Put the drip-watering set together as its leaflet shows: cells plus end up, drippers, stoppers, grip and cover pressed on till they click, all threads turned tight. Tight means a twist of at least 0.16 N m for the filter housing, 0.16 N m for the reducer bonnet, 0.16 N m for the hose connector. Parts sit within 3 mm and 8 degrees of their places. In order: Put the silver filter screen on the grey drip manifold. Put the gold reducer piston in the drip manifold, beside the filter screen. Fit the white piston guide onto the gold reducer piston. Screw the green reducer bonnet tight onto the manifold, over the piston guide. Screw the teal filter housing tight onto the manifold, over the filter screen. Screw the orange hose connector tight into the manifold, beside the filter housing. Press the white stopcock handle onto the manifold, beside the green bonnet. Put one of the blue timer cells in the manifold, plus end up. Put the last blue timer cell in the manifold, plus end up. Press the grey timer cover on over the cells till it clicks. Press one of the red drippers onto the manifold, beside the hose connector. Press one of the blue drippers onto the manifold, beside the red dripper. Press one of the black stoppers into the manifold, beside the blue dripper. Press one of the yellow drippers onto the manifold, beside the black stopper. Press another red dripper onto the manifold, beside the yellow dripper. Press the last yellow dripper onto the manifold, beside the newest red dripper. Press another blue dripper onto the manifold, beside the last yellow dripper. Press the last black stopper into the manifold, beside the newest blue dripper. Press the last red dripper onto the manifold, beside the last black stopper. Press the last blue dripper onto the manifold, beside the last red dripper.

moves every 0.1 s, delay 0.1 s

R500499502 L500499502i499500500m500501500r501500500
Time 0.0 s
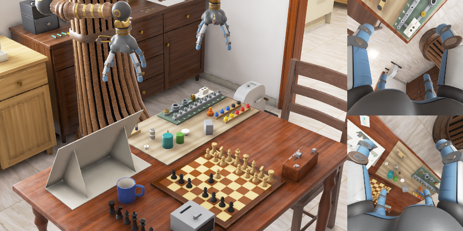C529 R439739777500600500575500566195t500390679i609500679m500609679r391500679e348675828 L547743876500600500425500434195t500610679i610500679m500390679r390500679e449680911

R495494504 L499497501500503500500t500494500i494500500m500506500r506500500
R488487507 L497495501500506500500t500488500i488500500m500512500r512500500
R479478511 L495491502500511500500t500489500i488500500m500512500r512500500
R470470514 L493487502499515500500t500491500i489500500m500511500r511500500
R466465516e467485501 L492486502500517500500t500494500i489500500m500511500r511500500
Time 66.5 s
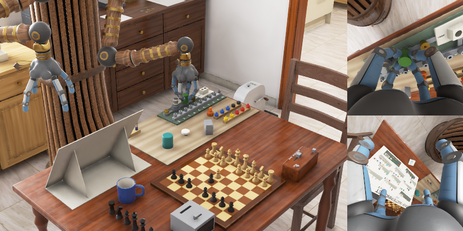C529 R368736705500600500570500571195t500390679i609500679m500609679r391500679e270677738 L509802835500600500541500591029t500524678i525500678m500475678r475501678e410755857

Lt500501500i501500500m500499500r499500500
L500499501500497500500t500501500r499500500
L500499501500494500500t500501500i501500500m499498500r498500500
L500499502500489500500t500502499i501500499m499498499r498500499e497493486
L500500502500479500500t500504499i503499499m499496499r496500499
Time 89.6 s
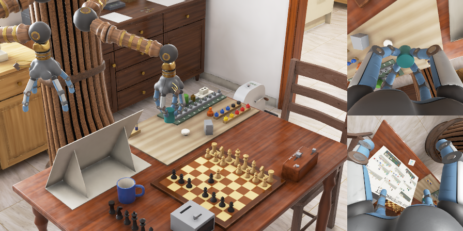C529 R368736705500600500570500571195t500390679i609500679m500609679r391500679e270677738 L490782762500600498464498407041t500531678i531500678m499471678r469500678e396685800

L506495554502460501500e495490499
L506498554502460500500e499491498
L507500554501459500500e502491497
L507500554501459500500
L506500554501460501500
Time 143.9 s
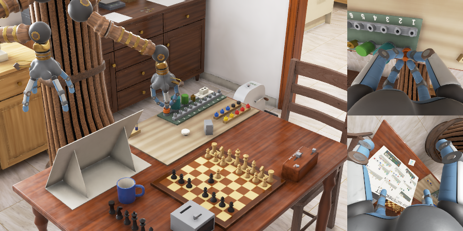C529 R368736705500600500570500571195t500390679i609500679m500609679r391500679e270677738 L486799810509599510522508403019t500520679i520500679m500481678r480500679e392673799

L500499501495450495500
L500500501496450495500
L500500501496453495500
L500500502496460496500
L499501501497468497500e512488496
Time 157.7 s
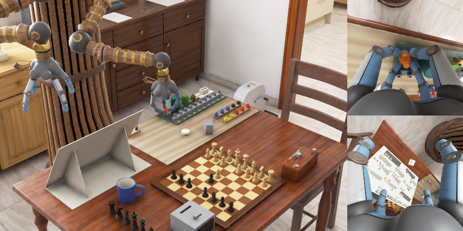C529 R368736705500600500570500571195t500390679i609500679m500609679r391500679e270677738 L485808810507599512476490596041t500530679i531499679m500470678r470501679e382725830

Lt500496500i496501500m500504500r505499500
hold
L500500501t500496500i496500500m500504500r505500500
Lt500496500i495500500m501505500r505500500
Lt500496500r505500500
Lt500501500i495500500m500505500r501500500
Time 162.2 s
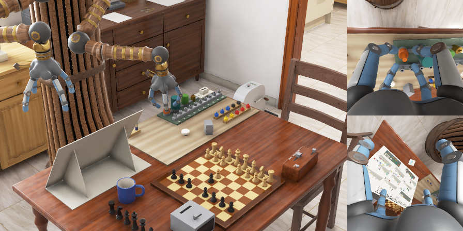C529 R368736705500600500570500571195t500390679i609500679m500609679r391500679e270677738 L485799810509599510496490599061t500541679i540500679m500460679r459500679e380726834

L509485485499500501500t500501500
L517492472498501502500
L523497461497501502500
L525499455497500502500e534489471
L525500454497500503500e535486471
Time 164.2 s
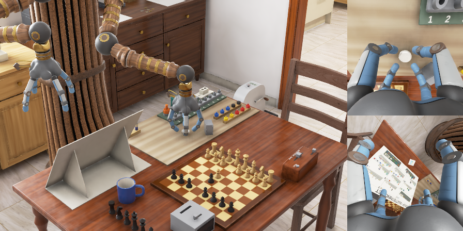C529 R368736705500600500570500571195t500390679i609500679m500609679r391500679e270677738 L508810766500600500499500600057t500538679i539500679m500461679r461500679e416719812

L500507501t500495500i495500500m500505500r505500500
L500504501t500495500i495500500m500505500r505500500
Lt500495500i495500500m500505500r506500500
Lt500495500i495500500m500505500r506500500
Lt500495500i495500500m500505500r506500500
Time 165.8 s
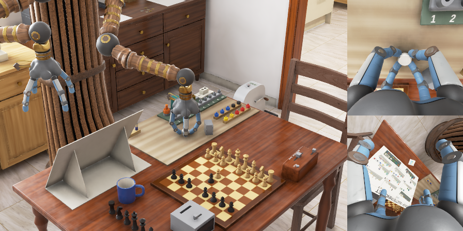C529 R368736705500600500570500571195t500390679i609500679m500609679r391500679e270677738 L508813766500600500499500600032t500525678i527500678m501474678r475500678e417721813

L500478504e496491494
L502468513e492489494
L503464525e490492496
L504468536
L506477544
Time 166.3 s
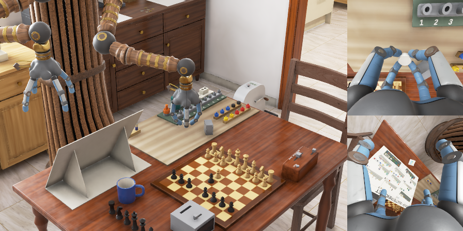C529 R368737705500600500570500571195t500390679i609500679m500609679r391500679e270677738 L509801771501600499499501600032t500525678i527500678m501474678r475500678e413717811

L508486549
L508491551501499501500e500507505
L508495551e501507505
L507498551e503510508
L507500552e505513509
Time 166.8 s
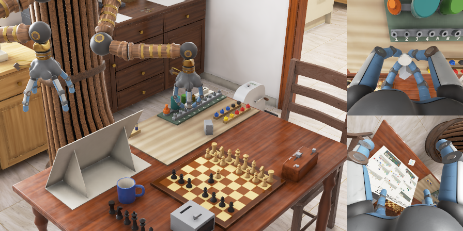C529 R368736705500600500570500571195t500390679i609500679m500609679r391500679e270677738 L513793796501600499498501600032t500525678i527500678m501474678r475500678e410721814

L507500552e506513509
L508500552501499500500e508513509
L508500551e510512509
L508500551
L507500550500499501500
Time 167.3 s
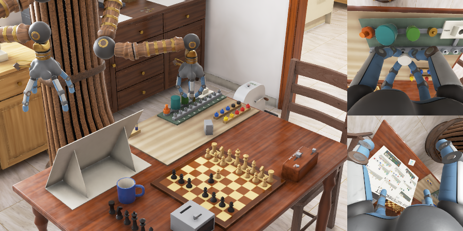C529 R368736705500600500570500571195t500390679i609500679m500609679r391500679e270677738 L517793824501600500497500600032t500525678i527500678m501474678r475500678e413728820

L507504549
L507508544
L504513530e507509508
L502515515i466498479e502504504
L500510506
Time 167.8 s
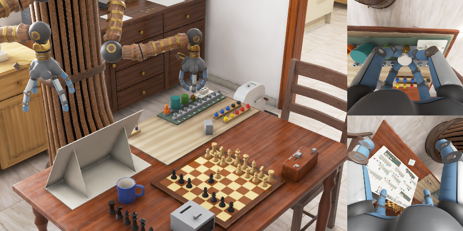C529 R368736705500600500570500571195t500390679i609500679m500609679r391500679e270677738 L520796847500600499496501600032t500525678i527500678m501474678r475500678e420735826

hold
hold
hold
hold
hold
hold
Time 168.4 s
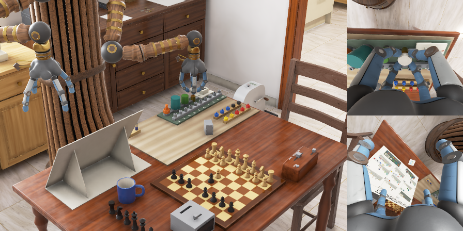C529 R368736705500600500570500571195t500390679i609500679m500609679r391500679e270677738 L521799848500600500496500600032t500525678i527500678m500474678r475500678e420736826

L500501501
L500503500500500499500
L500505500
L500506501
L500505501
L500505501
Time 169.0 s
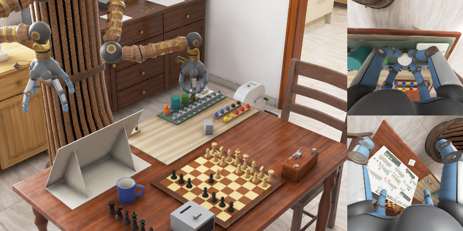C529 R368736705500600500570500571195t500390679i609500679m500609679r391500679e270677738 L521801848501600500496500600032t500525678i527500678m500474678r475500678e419736827

L500505501
L500505501
L500505502
L500505502
L500507502
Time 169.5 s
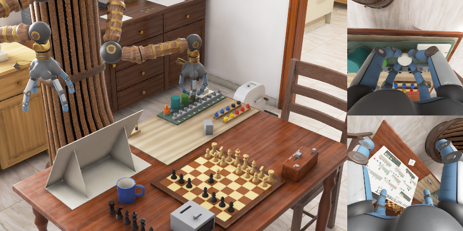C529 R368736705500600500570500571195t500390679i609500679m500609679r391500679e270677738 L521804847501600500496500600032t500525678i526500678m500474678r475500678e419737827

L500510502r534502478
L500511502
L500510501i467500479m500533479r534500478
L501500501
hold
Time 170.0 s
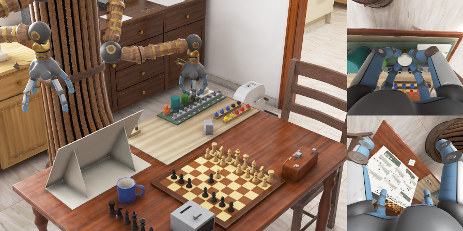C529 R368737705500600500570500571195t500390679i609500679m500609679r391500679e270677738 L521804847501600500496500600032t500525678i526500678m500474677r475500678e419737828

hold
hold
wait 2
L500500501t500488494i482500491m499518491r518500491
Lt500501500i499500500m500501500r501500500
L500499502i501500500m500499500r499500500
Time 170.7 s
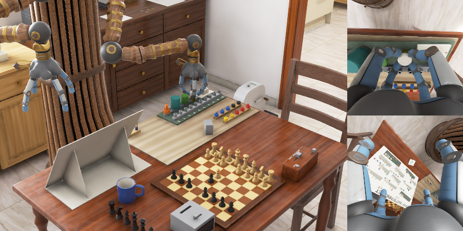C529 R368736705500600500570500571195t500390679i609500679m500609679r391500679e270677738 L521804847501600500496500600032t500526678i527500678m501474678r475500678e419737828

L500497502t500501500i501500500m500499500r499500500
L500488502t500501499i501500499m500499499r499500499
L499478500t500502499i502500499m500498499r498500499
L493471494t500505500i505500499m500495499r493500499
L485470486t500505501i505500501m499495501r493500500e486487489
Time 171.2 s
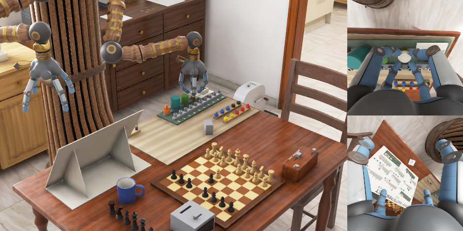C529 R368736705500600500570500571195t500390679i609500679m500609679r391500679e270677738 L521799847501600500496500600037t500528677i529500678m501471678r473500678e419737827

L476478475t500504501r495500501e474483489
L469488467e465483493
L465495464e461484496
L464499464500501501500e461484498
L465500464e463484500
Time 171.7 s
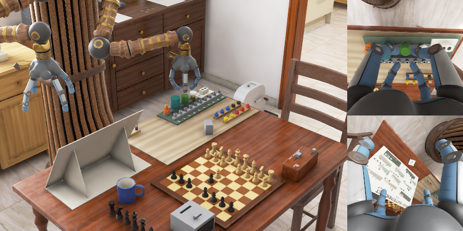C529 R368737705500600500570500571195t500390679i609500679m500609679r391500679e270677738 L507789833501600500496500600047t500534678i534500679m500466678r466500679e404729823

L465500464e464483502
L465500464e466483503
L465500464e468483504
L465499464500501500500e470484504
L465499464e472484504
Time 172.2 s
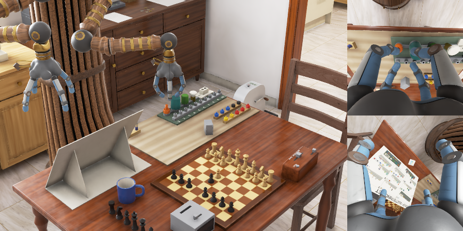C529 R368736705500600500570500571195t500390679i609500679m500609679r391500679e270677738 L488789813501600500497500600048t500534678i534500679m500466678r466500679e384720825

L465500464e475484505
L465499464e478484505
L465499464499501501500e480485504
L465500464e482487504
L465502464e484488504
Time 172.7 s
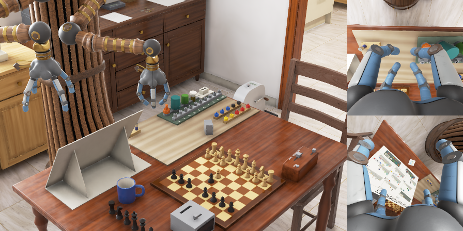C529 R368736705500600500570500571195t500390679i609500679m500609679r391500679e270677738 L468789792501600500498500600048t500534678i534500679m500466678r466500679e371711828

L465505465e487490504
L469513469e492495504
L474521474499501500500e496500504
L485524485
L494521494
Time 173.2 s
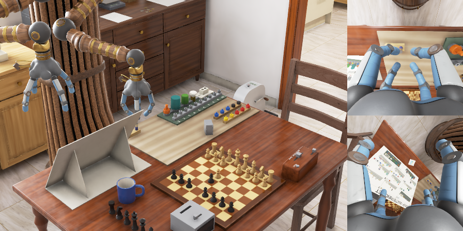C529 R368736705500600500570500571195t500390679i609500679m500609679r391500679e270677737 L451795774500600500499500600048t500534678i534500679m500466678r466500679e365708830

L499512500
L500504502
hold
hold
hold
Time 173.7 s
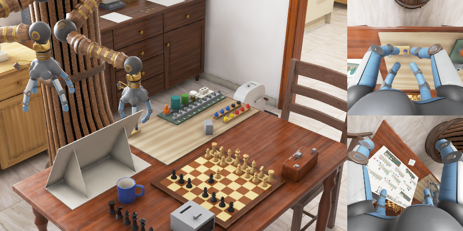C529 R368736705500600500570500571195t500390679i609500679m500609679r391500679e270677738 L449801772500600500499500600048t500534678i534500679m500466678r466500679e365710831

L501506502t500498500i497500500m500502500r503500500
L501512502t500496500i495500500m500504500r505500500
L500514502r505500500
L500512501t500496500i495500500m500504500r505500500
L500508502500500500500t500496500i495500500m500504500r505500500
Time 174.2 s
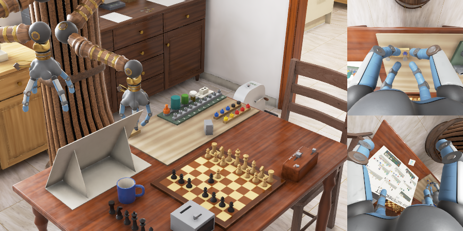C529 R368736705500600500570500571195t500390679i609500679m500609679r391500679e270677737 L449806772500600500499500600041t500530678i530500679m500470679r470500679e366712832

L500504502t500496500i495500500m500504500r505500500
L500502501t500496500i495500500m500504500r506500500
Lt500496500i495500500m500505500r506500500
Lt500496501i495500500r506500500
Lt500496500i494500499m500505500r506500499
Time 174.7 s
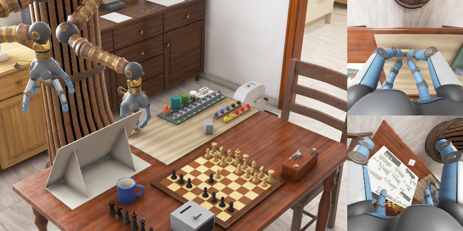C529 R368736705500600500570500571195t500390679i609500679m500609679r391500679e270677738 L449808772500600500499500600029t500524679i523500679m500475679r478500679e367713832

Lt500495500i494500499m500505500r506500499
Lt500495500i495500500m500505500r506500500
Lt500495500i496500500m500505500r505500500
Lt500495500i496500500m500505500r505500500
Lt500495500i495500500m500505500r506500500
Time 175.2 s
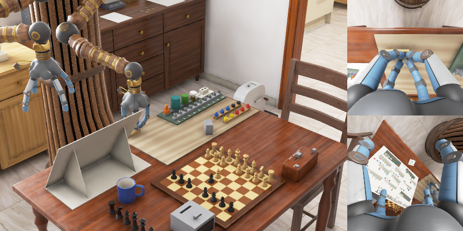C529 R368736705500600500570500571195t500390679i609500679m500609679r391500679e270677738 L450808772500600500499500600015t500517679i517500679m500482679r485500679e367713832

Lt500495500i500499500m500506500r501500499
Lt500499499i498500499m500502499r503500498
Lt500494496i489500494m500510494r512500493
Lt500488492i480500488m500519488r521500488
Lt500484490i475500484m500524484r526500484
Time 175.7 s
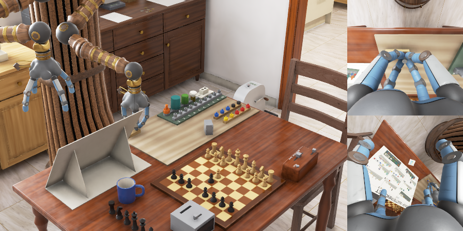C529 R368736705500600500570500571195t500390679i609500679m500609679r391500679e270677737 L449808772500600500499500600009t500514679i515500679m500485679r487500679e367713832

L500497501m500523485
L500486501e497492496
L501474503r524500485e494487495
L506462509e494485494
L513456516e496486493
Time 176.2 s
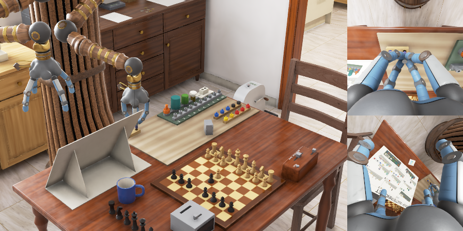C529 R368736705500600500570500571195t500390679i609500679m500609679r391500679e270677738 L450801773500600500499500600007t500513678i515500679m500486678r488500679e366711831

L523461526e501491492
L531471534
L536481539
L538488541501499500500
L538494542e521510490
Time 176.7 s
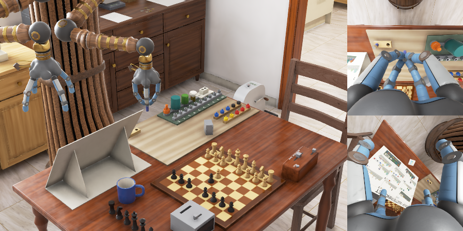C529 R368736705500600500570500571195t500390679i609500679m500609679r391500679e270677737 L465784789500600499499501600007t500513678i515501679m501486678r488500679e367708828

L538497542e524511490
L538499542e527514491
L537500542500499500500e529515492
L538500542e532516492
L538499542m499521486r524501484e535517493
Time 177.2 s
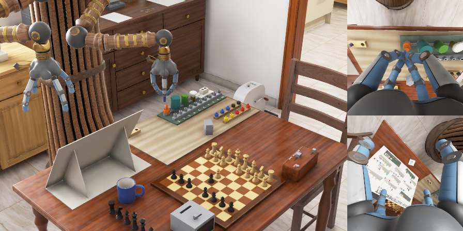C529 R368736705500600500570500571195t500390679i609500679m500609679r391500679e270677738 L485783811500600499498501600007t500513678i515501679m501486678r488500679e381715823

L538500542e537517494
L538500542e539517496
L537500541e541514495
L537500542e544501485
L538499542500499499500e546499486
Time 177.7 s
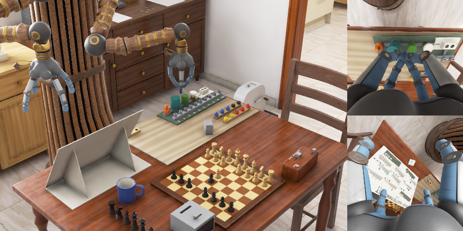C529 R368736705500600500570500571195t500390679i609500679m500609679r391500679e270677738 L506783833500600500498500600007t500513678i515501679m500486678r488500679e402724820

L538499541e548504493
L537501542e551498492
L537504542e551498495
L535511539501499499500e545507505
L530519534e536513512
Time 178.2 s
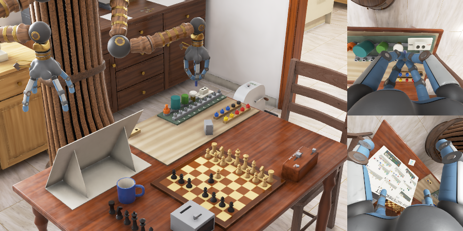C529 R368736705500600500570500571195t500390679i609500679m500609679r391500679e270677738 L527785855500600499497501600007t500513678i515501679m500486678r488500679e430724814

L519523522
L509522510
L502514503500500499500
hold
hold
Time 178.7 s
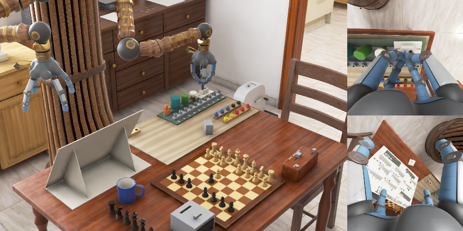C529 R368736705500600500570500571195t500390679i609500679m500609679r391500679e270677738 L534794863500600500496500600007t500513678i515501679m500486678r488500679e441729819

hold
hold
hold
hold
hold
L500498501502500501500i475500484m498521487r524502484
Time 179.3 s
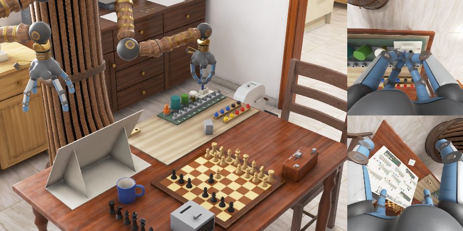C529 R368736705500600500570500571195t500390679i609500679m500609679r391500679e270677738 L534794863500600500496500600007t500513678i515501679m500486678r488500679e440730819

L501495500504500502500
L501494500504500502500
L501498501503500501500
L500503501501500501500
L500505501
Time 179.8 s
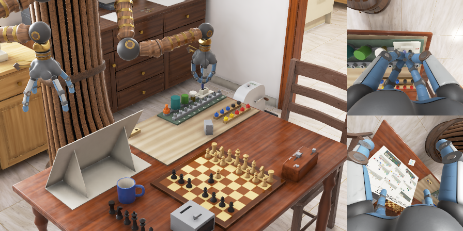C529 R368736705500600500570500571195t500390679i609500679m500609679r391500679e270677738 L534793863498600506496494600007t500513678i514501679m500486678r488500679e440729819

L500505501
L500505501
L500500501
L500499502
hold
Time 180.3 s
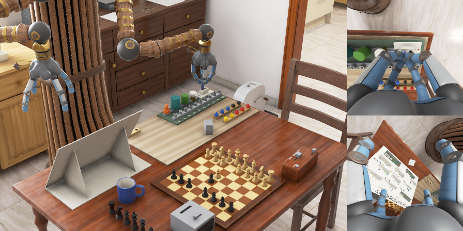C529 R368737705500600500570500571195t500390679i609500679m500609679r391500679e270677738 L534794863497600506496494600007t500513678i514501679m500486678r488500679e440730820

hold
hold
hold
hold
L500499501
L500498501
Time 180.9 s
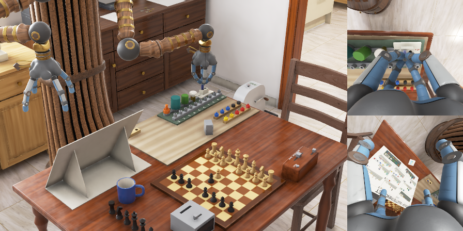C529 R368736705500600500570500571195t500390679i609500679m500609679r391500679e270677738 L534794863497600506496494600007t500513678i514501679m500486678r488500679e440730820

L500496501500500499500
L500496501
L499499501m499520488
L500503501
L500505502
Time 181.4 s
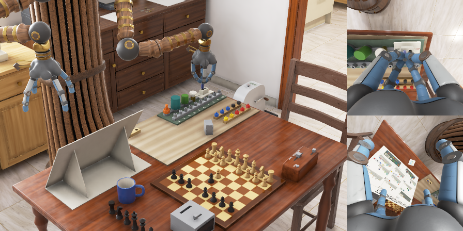C529 R368736705500600500570500571195t500390679i609500679m500609679r391500679e270677738 L534793863498600506496494600007t500513678i514501679m500486678r488500679e440730819

L500505502
L500505501
L500500501
hold
hold
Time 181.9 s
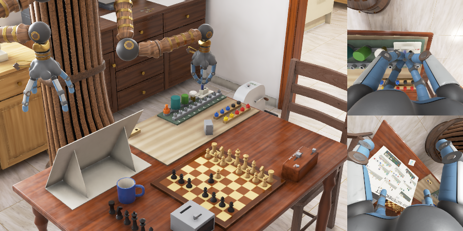C529 R368737705500600500570500571195t500390679i609500679m500609679r391500679e270677738 L534794863498600506496494600007t500513678i514500679m500486678r488500679e440730820

hold
hold
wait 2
L500499501
L500497501
L500495501501500501500
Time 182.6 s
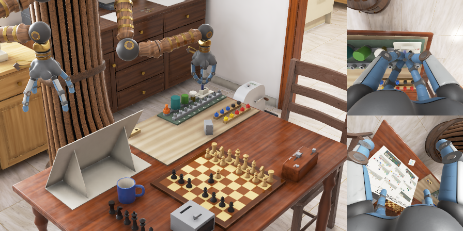C529 R368736705500600500570500571195t500390679i609500679m500609679r391500679e270677738 L534794863498600506496494600007t500513678i514500679m500486678r488500679e440730820

L500496501
L500500501501500501500
L500503501
L500505502
L500505502
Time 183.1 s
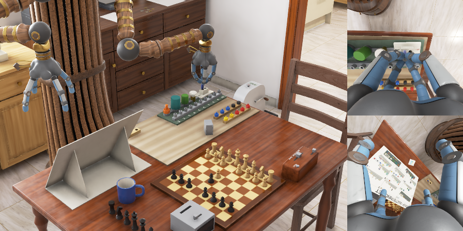C529 R368736705500600500570500571195t500390679i609500679m500609679r391500679e270677738 L534794863497600507496492600007t500513678i514500679m500486678r488500679e440730820

L500505501
L500500501
hold
hold
hold
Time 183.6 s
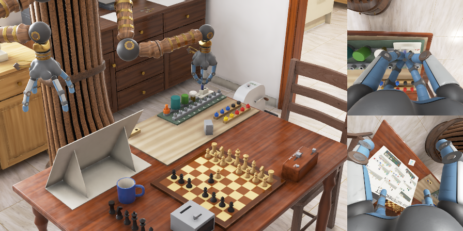C529 R368737705500600500570500571195t500390679i609500679m500609679r391500679e270677738 L534794863497600507496492600007t500513678i514500679m500486678r488500679e440731820

hold
Lt501485491i475501484
hold
L500498501
L500497501499500500500
L500496502497500501500
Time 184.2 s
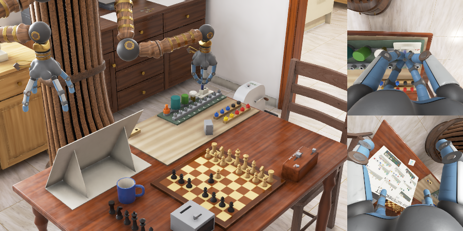C529 R368736705500600500570500571195t500390679i609500679m500609679r391500679e270677738 L534794863497600507496492600007t500513678i514501679m500486678r488500679e440731820

L501496502496500502500
L501500501497500501500
L500504501
L499505501
L500505501
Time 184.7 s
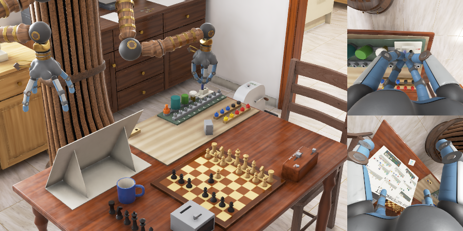C529 R368736705500600500570500571195t500390679i609500679m500609679r391500679e270677738 L534794863495600503496497600007t500513678i514501679m500486678r488500679e442730820

L500505501
L500507502
L500500502
hold
hold
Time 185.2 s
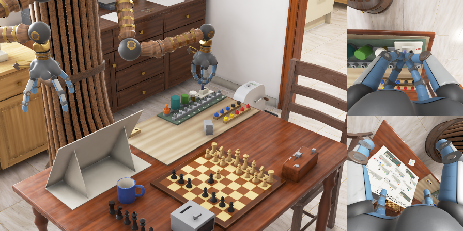C529 R368737705500600500570500571195t500390679i609500679m500609679r391500679e270677738 L534794862496600503497497600007t500513678i514501679m500486678r487500679e442730820

hold
hold
hold
L500501502
L500504502
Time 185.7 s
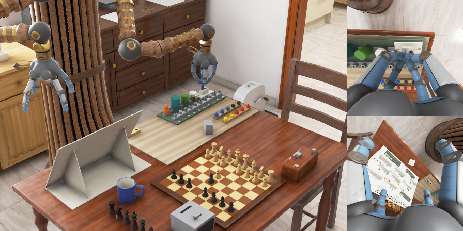C529 R368736705500600500570500571195t500390679i609500679m500609679r391500679e270677738 L534794862496600503496497600007t500513678i514501678m500486678r487500679e442731820

L500506502
L499508502
L500500502
Li477500485m500522486r524500484
hold
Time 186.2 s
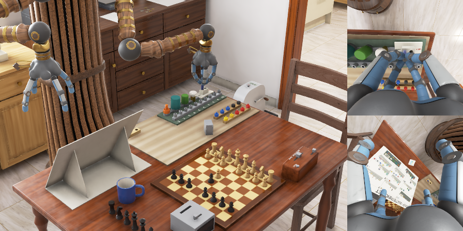C529 R368737705500600500570500571195t500390679i609500679m500609679r391500679e270677738 L534794862496600503496497600007t500513678i514501678m500486678r487500679e442731821

hold
hold
hold
hold
L499503501
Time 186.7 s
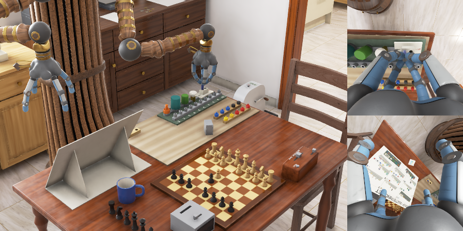C529 R368736705500600500570500571195t500390679i609500679m500609679r391500679e270677738 L534794862496600503496497600007t500513678i514500678m500486678r488500679e442731821

L499506501
L500507502
L500500501
L500500502
hold
